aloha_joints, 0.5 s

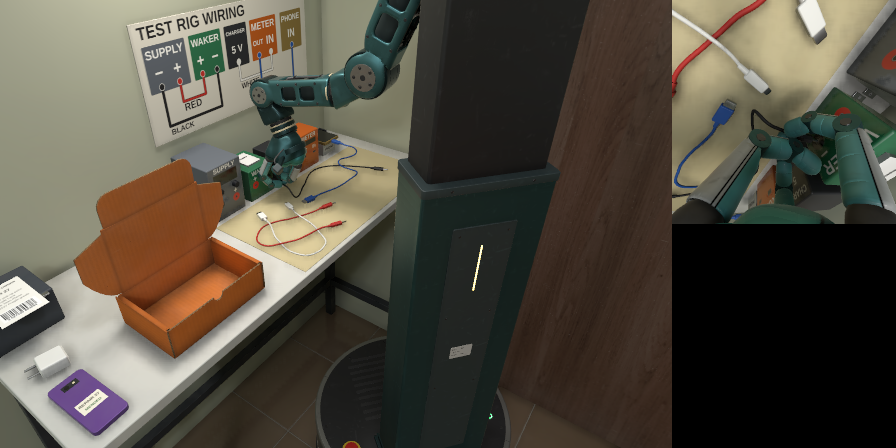R joints -49 15 65 5 -107 11, 312 268 29, 17 13 -98, 77 60 21, 16, tips 0 30 106, 8 5 134, -9 5 134. Torso joints 817. Base. Camera -744 390 641, 80 -20 -57, -24 -97 -1
[-0.849, 0.260, 1.140, 0.086, -1.874, 0.191, 0.11, 0.000, 0.030, 0.106, 0.008, 0.005, 0.134, -0.009, 0.005, 0.134, 0.817, 0.000, 0.000, 0.000]

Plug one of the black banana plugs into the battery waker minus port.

[-0.840, 0.356, 0.993, 0.076, -1.821, 0.178, 0.00, 0.000, 0.030, 0.106, -0.003, -0.001, 0.124, 0.002, -0.001, 0.124, 0.817, 0.000, 0.000, 0.000]
